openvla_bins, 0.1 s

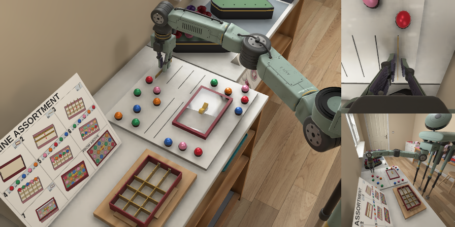R -28 -196 1705, 0 66 75, -85 -39 35, 14. Base. Camera 1183, 0 -66 -75

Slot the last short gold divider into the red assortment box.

128 129 129 128 128 128 0 128 128 128
